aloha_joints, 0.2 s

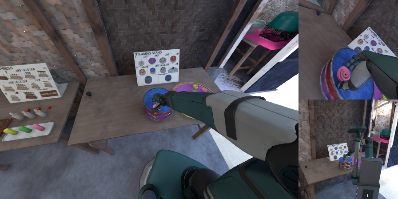R joints -44 1 134 8 0, 363 309 155, 0 0 -100, 72 69 0, 54, tips 15 11 124, 21 80 125, 4 80 125. Torso joints 565. Base. Head 24 53. Camera 8 204 709, 55 25 -80, 41 -91 0
[-0.761, 0.012, 2.342, 0.144, 0.000, 0.56, 0.015, 0.011, 0.124, 0.021, 0.080, 0.125, 0.004, 0.080, 0.125, 0.565, 0.000, 0.000, 0.000, 0.422, 0.921]

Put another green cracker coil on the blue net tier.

[-0.762, -0.008, 2.332, 0.173, 0.000, 0.56, 0.015, 0.012, 0.124, 0.021, 0.080, 0.125, 0.004, 0.081, 0.125, 0.565, 0.000, 0.000, 0.000, 0.422, 0.921]
